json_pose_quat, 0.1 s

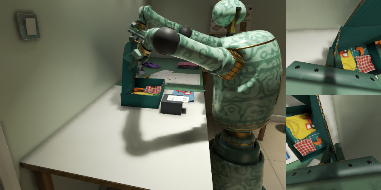R 679 17 1111, 43 7 -90, 88 19 44, 16. L 593 195 1021, 64 -5 -76, -10 -99 -3, 2. Base. Camera 91 1106 1266, 40 -84 -37, -91 -42 0
{"right": {"position": [0.679, 0.017, 1.111], "rotation": [0.150, 0.615, 0.756, 0.167], "gripper": 0.016}, "left": {"position": [0.593, 0.195, 1.021], "rotation": [0.005, 0.938, -0.054, 0.343], "gripper": 0.002}, "base": [0.000, 0.000, 0.000]}

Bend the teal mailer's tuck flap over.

{"right": {"position": [0.676, 0.016, 1.111], "rotation": [0.153, 0.614, 0.755, 0.169], "gripper": 0.011}, "left": {"rotation": [0.007, 0.938, -0.055, 0.343], "gripper": 0.000}}
